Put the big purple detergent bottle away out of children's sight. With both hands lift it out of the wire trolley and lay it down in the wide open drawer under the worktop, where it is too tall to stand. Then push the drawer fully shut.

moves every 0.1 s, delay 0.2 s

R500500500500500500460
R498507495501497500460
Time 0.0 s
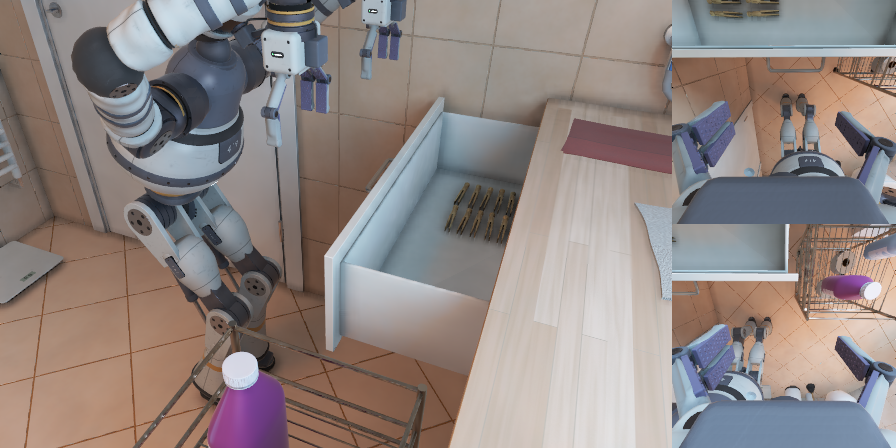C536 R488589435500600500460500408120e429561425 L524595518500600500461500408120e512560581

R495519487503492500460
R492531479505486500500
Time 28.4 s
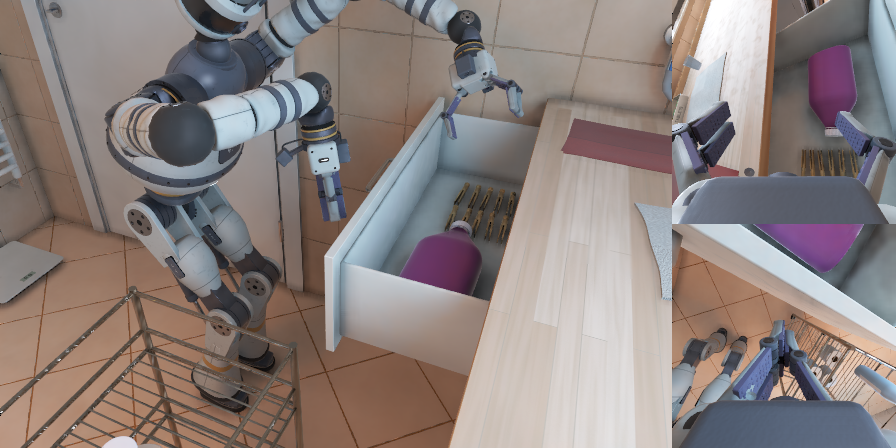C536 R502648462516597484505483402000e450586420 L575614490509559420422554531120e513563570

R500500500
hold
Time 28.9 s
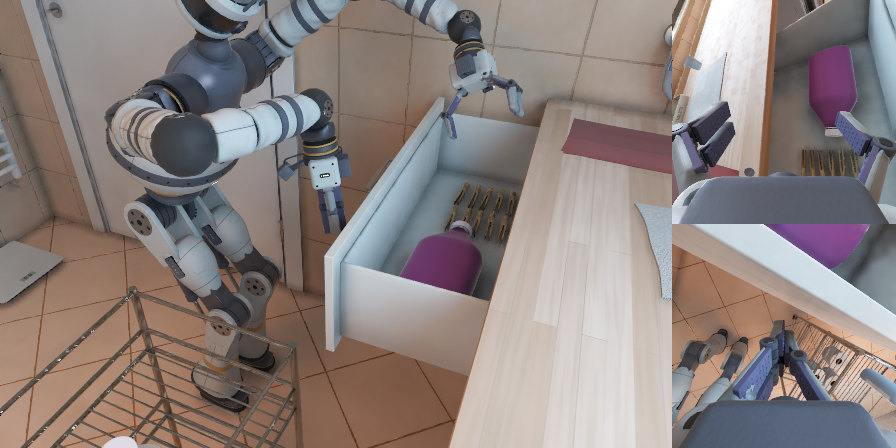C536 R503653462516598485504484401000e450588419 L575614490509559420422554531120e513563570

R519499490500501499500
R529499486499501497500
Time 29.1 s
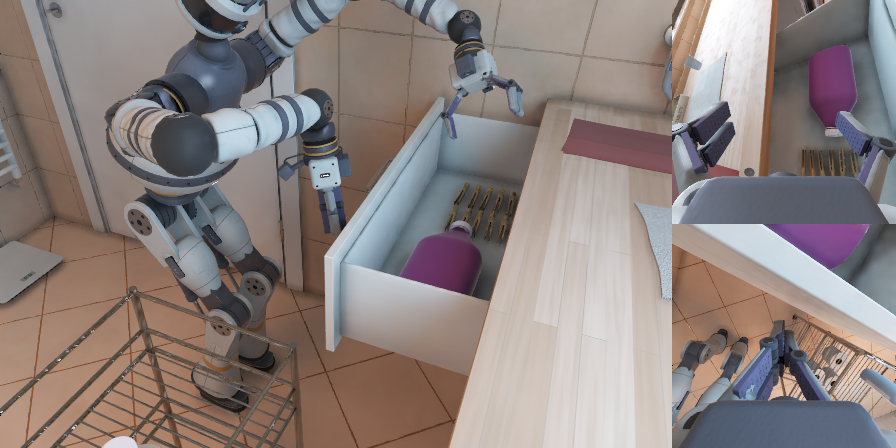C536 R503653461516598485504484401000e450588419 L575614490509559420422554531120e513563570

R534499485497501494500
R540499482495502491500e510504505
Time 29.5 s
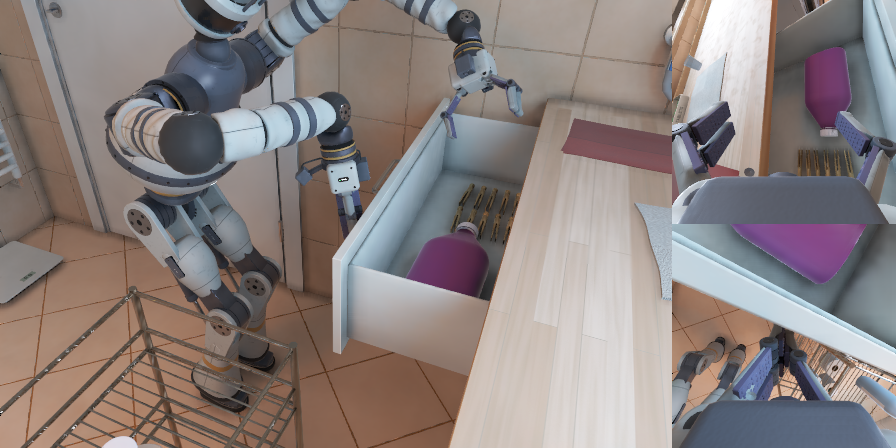C536 R514653457520597483502482402000e453589421 L575614490509559420422554531120e513563570

R545499479494503486500
R545498479495502486500
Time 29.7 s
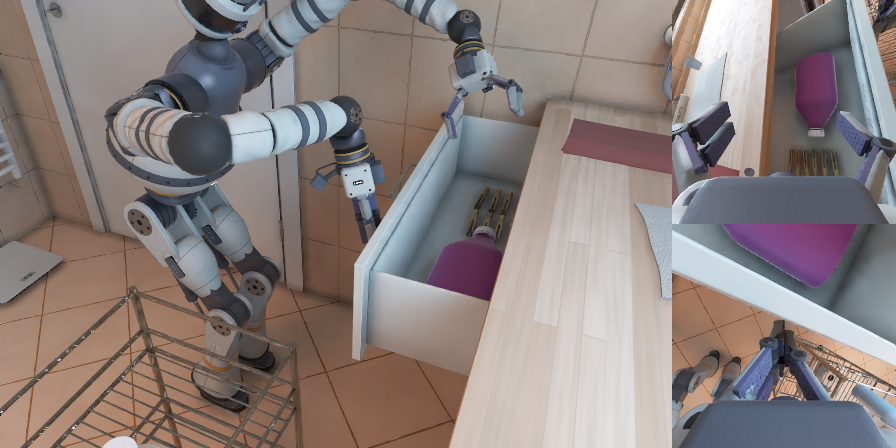C536 R523653453527594478498477403000e455590422 L575614490509559420422554531120e513563570

R546498480496502486500
R545499480497502485500e509509505
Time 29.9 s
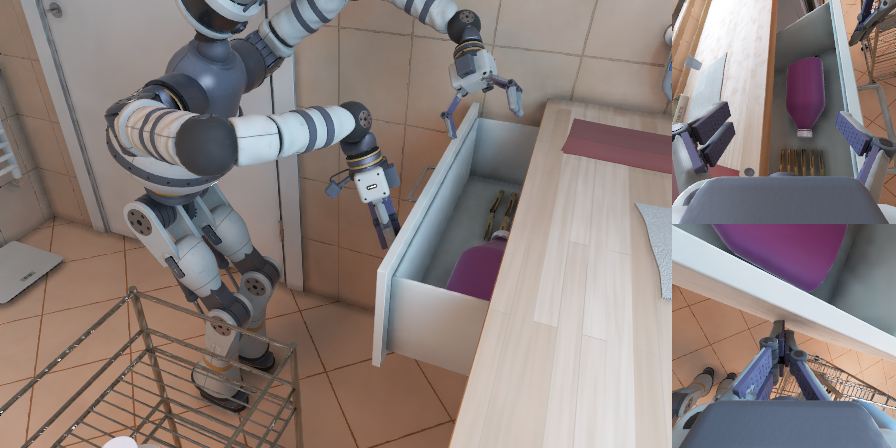C536 R531653449535590474494474404000e457591423 L575614490509559420422554531120e513563570

R545498480498502485500e508511504
R544499480498501485500e510514505
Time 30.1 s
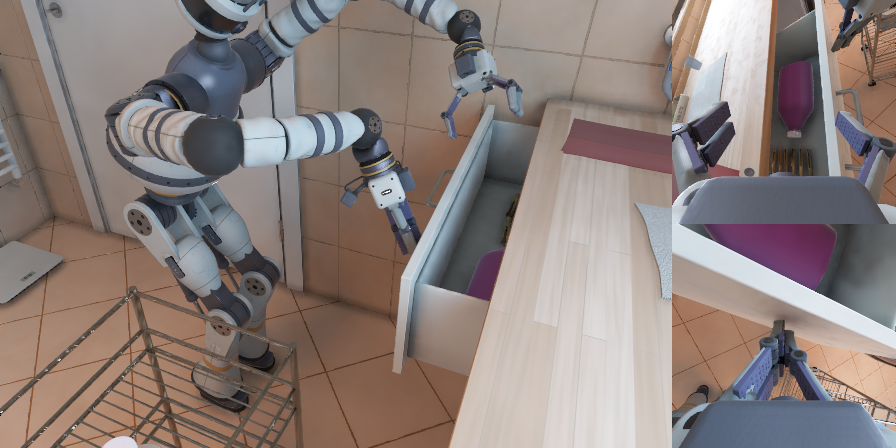C536 R540652445542586471491473404000e459592425 L575614490509559420422554531120e513563570

R544498480499501485500e510513506
R545498481499500485500e510514507
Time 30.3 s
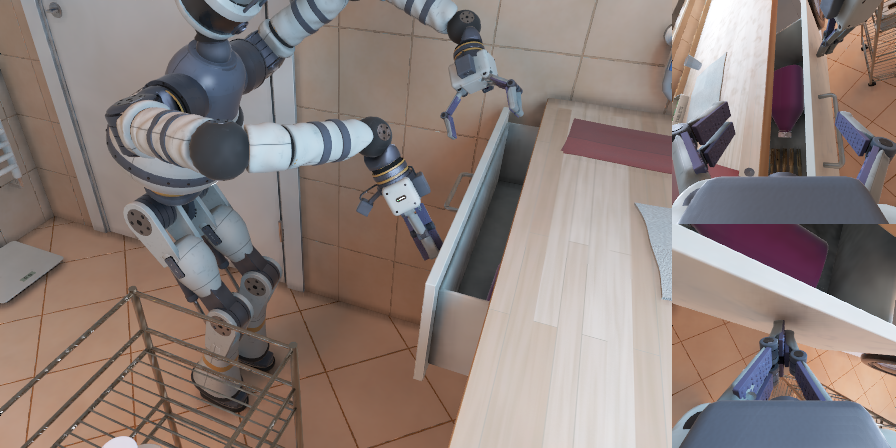C536 R549652441550581470487473405000e461594426 L575614490509559420422554531120e513563570

R543499481500500486500e511515508
R540499483501500488500e512515510
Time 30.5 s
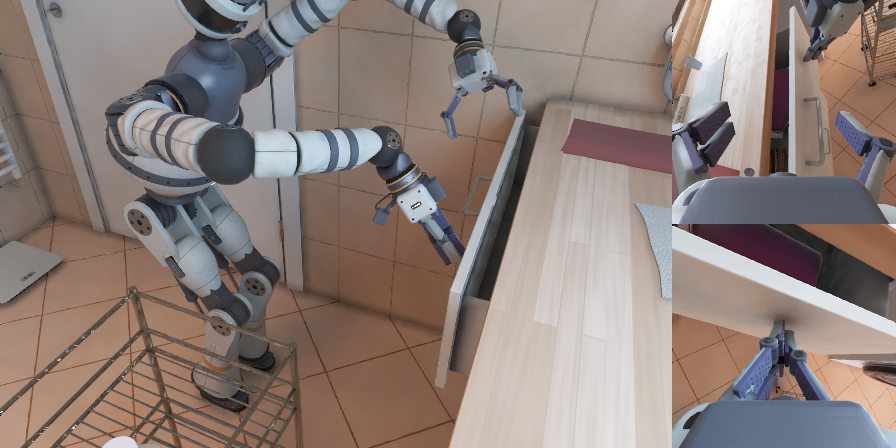C536 R558652437558575469483473405000e463596427 L575614490509559420422554531120e513563570

R536499484501500491500
R529499488
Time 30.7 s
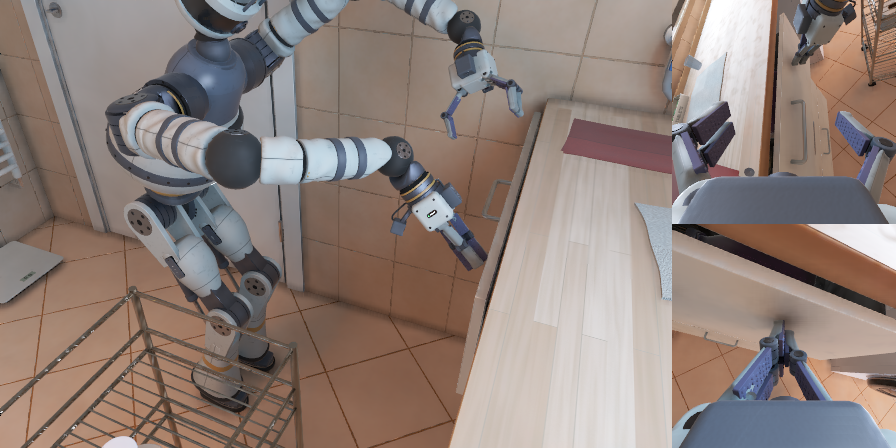C536 R566652434565570468481475405000e466599429 L575614490509559420422554531120e513563570

R522500491500500498500
R512501496
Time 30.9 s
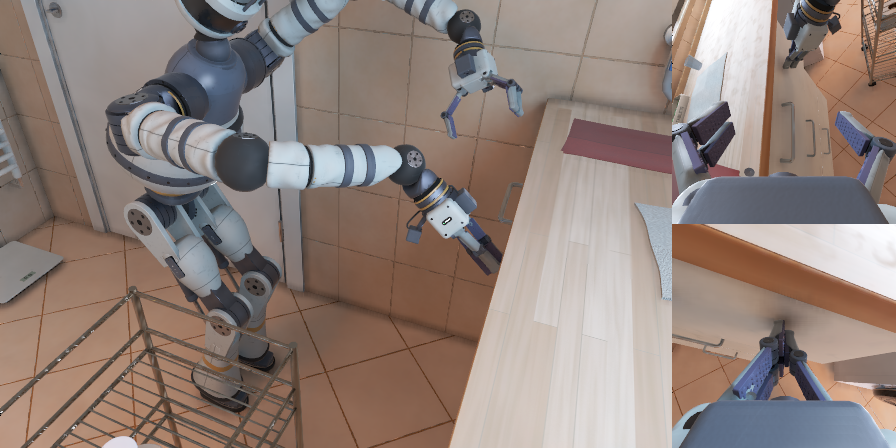C536 R573652431568566469480476405000e468602431 L575614490509559420422554531120e513563570

hold
hold
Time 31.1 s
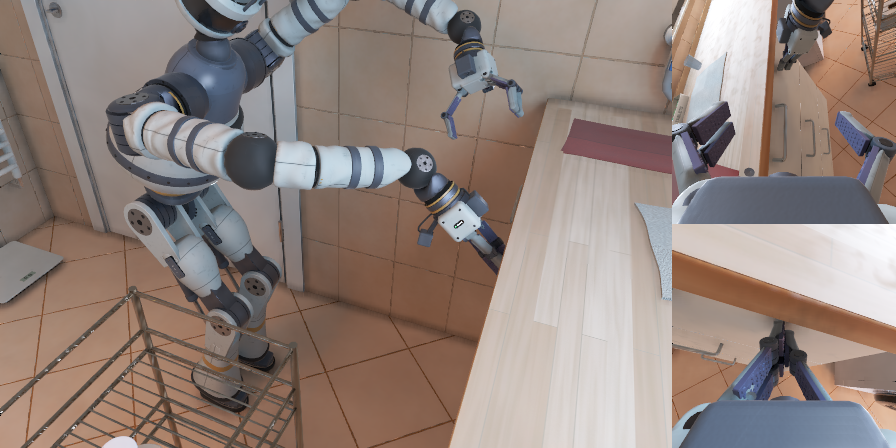C536 R577652429569566469479476405000e471603434 L575614490509559420422554531120e513563570

hold
hold
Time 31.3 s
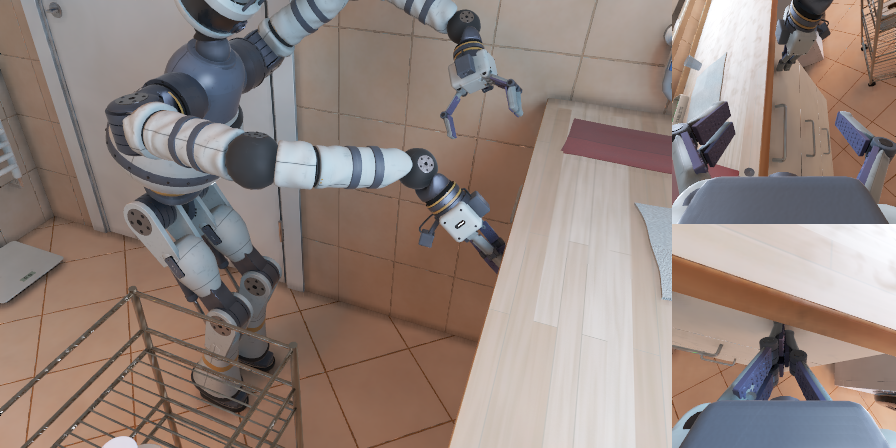C536 R577652429569566469479476405000e472604435 L575614490509559420422554531120e513563570

R485501503
R467502505502500500500
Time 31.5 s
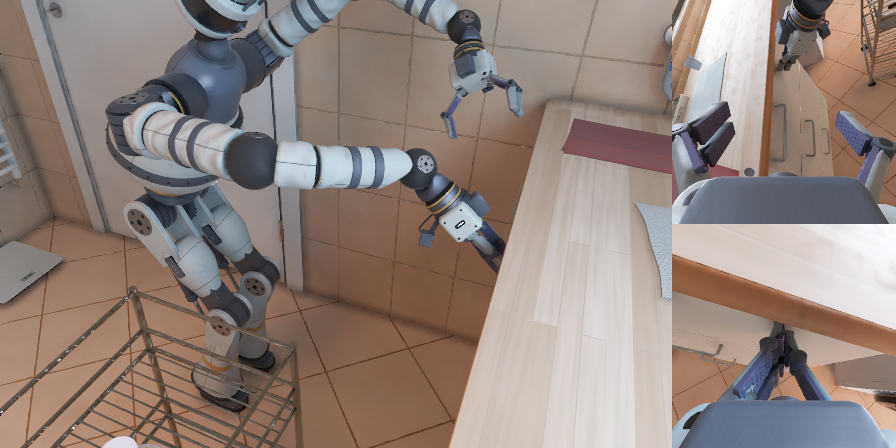C536 R577652429569565469479476405000e472603435 L575614490509559420422554531120e513563570

R449505502506503502500e465491464 L500500500
R443506497510506505500e461495465
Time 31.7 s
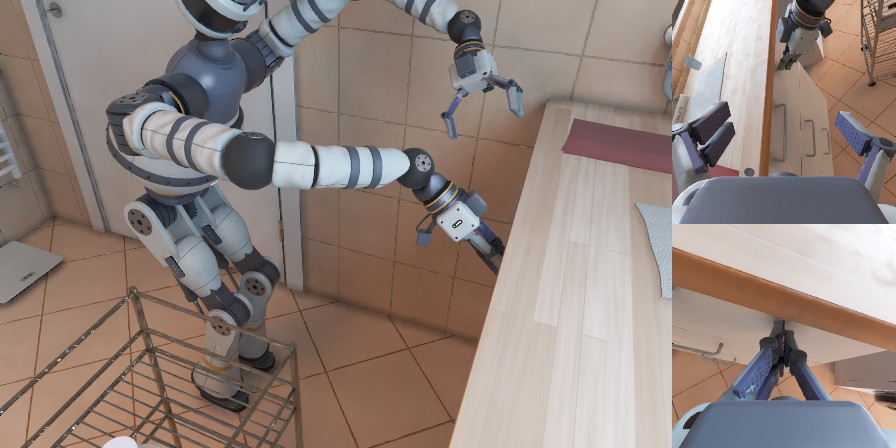C536 R574652430569565469479476405000e471603434 L575614490509559420422554531120e513563570

R441507491512508507500
R441508486512508507500
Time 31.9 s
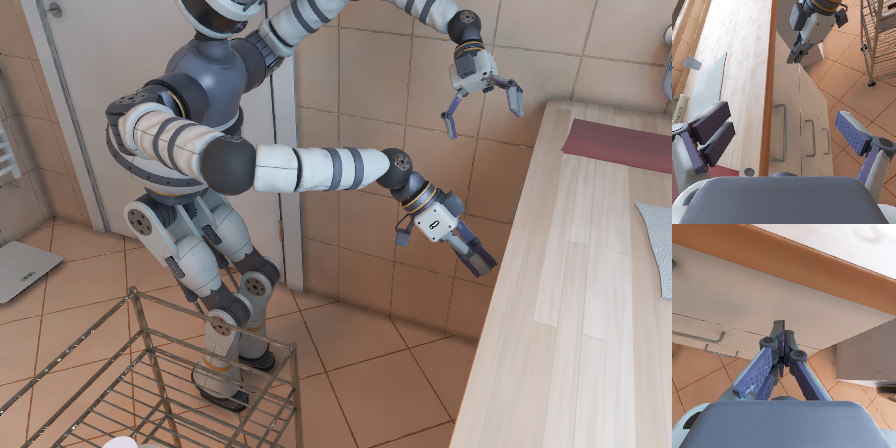C536 R564652430568567470477480405000e464601427 L575614490509559420422554531120e514563570

R441508482512507507500
R441509481511507506500
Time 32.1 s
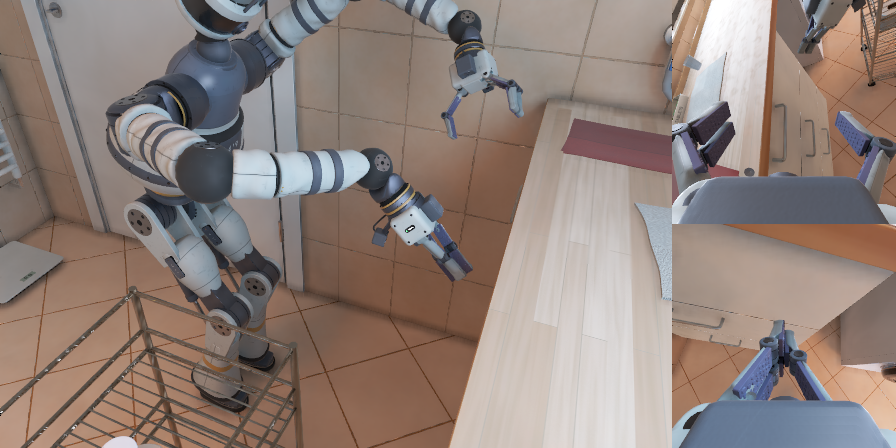C536 R553653428564572472473486405000e456600420 L575614490509559420422554531120e514564570

R442509479510507506500
R443510478508507506500
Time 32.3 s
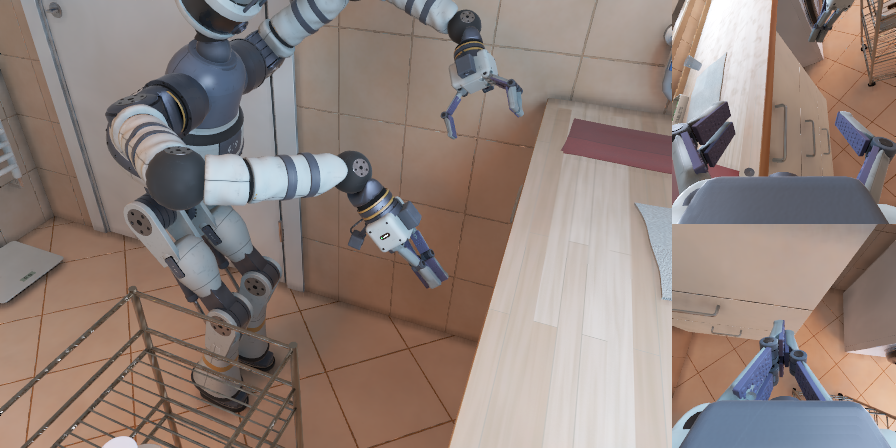C536 R542655424560576474469492405000e448600415 L575614490509559420422554531120e513563570

R444509476508506506500e451507487
R444509475508506506500e450510490
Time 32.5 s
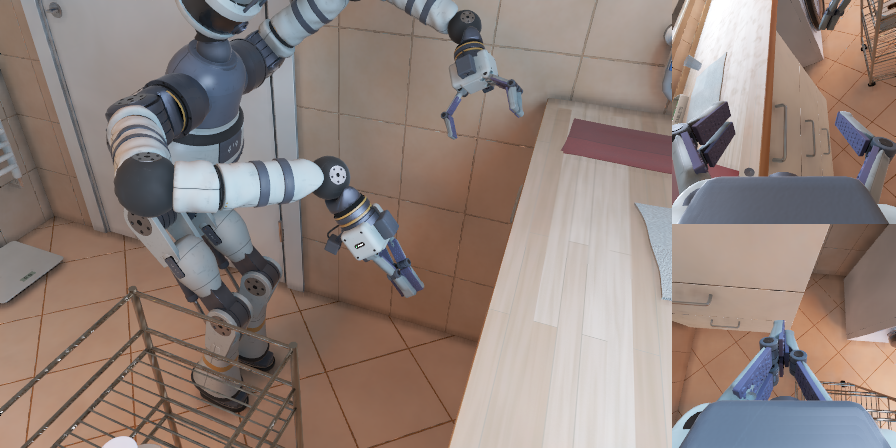C536 R531656419557579476465497406000e438600410 L575614490509559420422554531120e514563570

R444509475507506506500
R444510476507506506500
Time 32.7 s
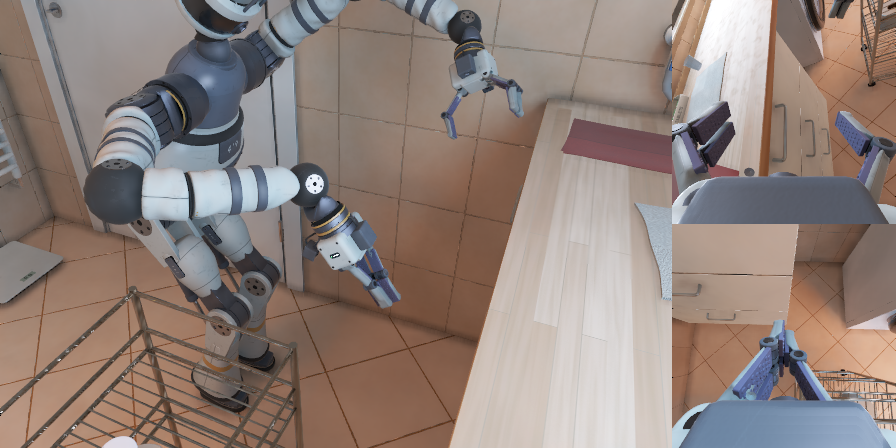C536 R521657414554581478461500408000e428601408 L575614490509559420422554531120e514563570

R443508477507506505500
R442508478507506506500
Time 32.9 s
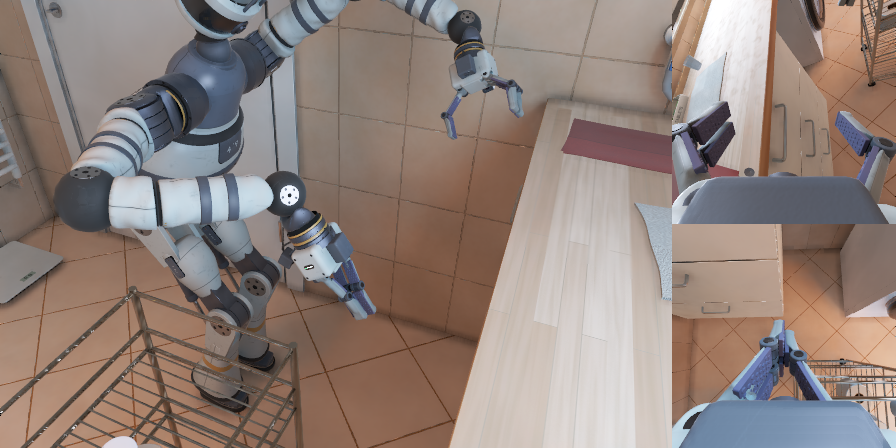C536 R510659409550584479458503410000e418603406 L575614490509559420422554531120e514563570

R442508479507506506500
R442507482507506506500
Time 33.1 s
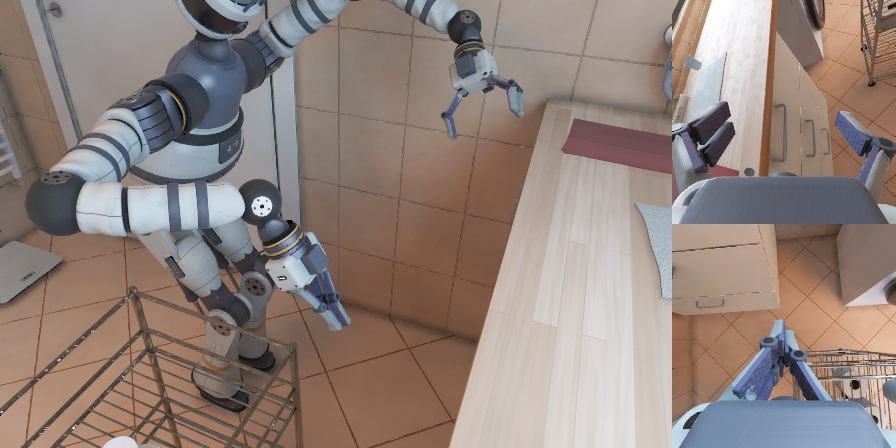C536 R500660404547586481454506411000e408604406 L575614490509559420422554531120e514563570

R441507484507506506500
R441506486506506506500
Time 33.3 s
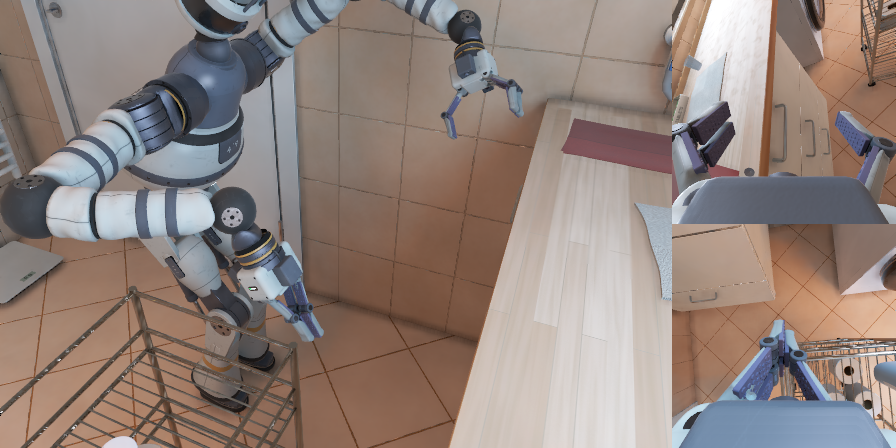C536 R489662400544588483450508414000e399606407 L575614490509559420422554531120e514563570

R440506488506507506500
R440504490506507506500
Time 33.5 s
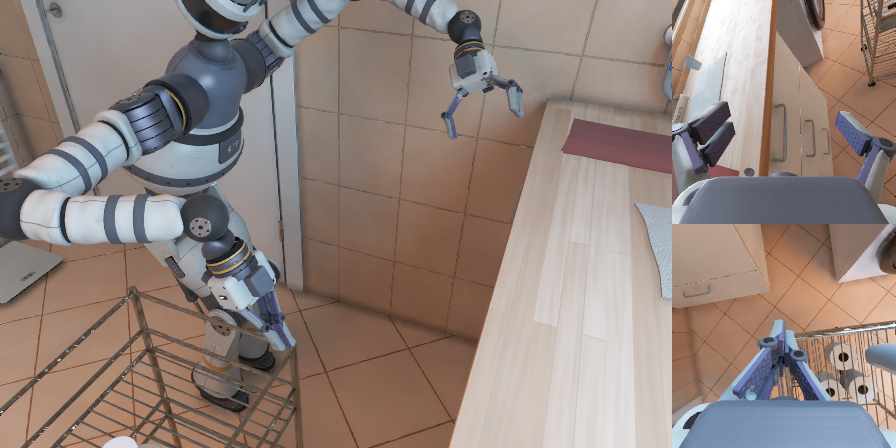C536 R478663396540590485446509416000e389609409 L575614490509559420422554531120e514563570

R439504493507507506500
R439503495507507506500
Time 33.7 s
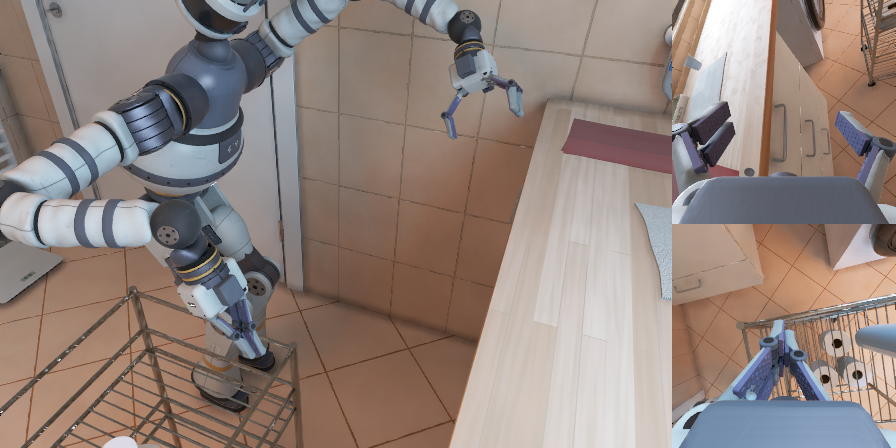C536 R466663393537592486442510419000e381612413 L575614490509559420422554531120e514563570

R439503497506507506500
R439502499506507507500
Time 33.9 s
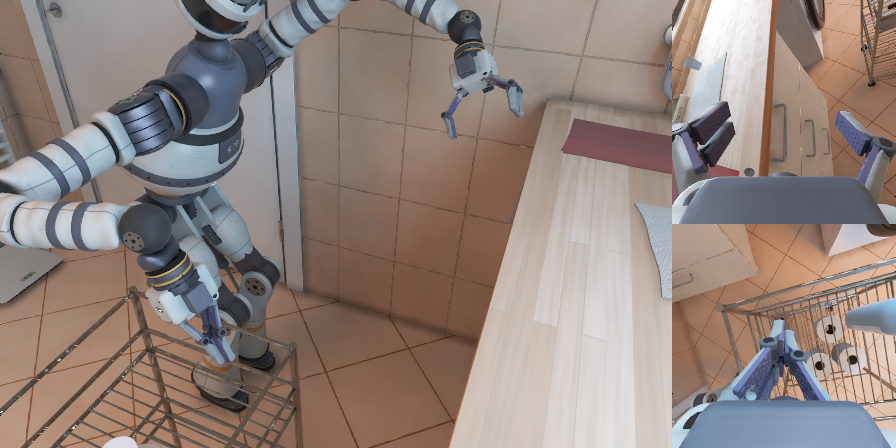C536 R455664391533594488438512422000e373615418 L575614490509559420422554531120e514563570

R438502502506507507500
R439501505506507507500
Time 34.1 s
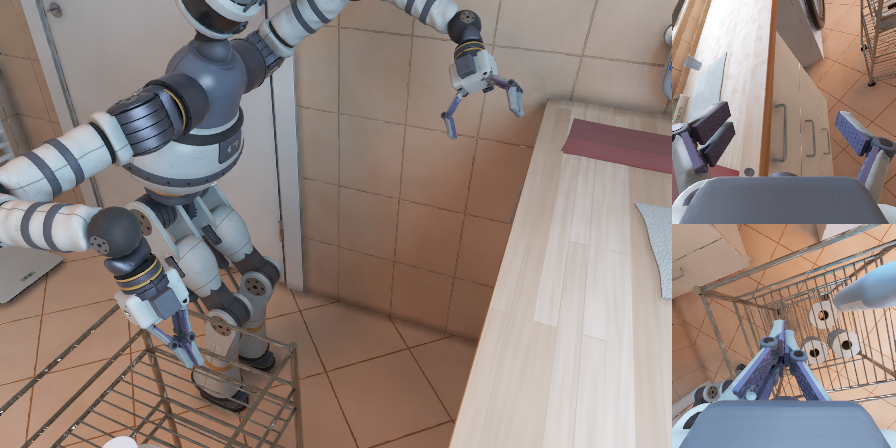C536 R443664390529595489434512426000e367617423 L575614490509559420422554531120e514563570

R439500507506507506500
R439500509506507507500
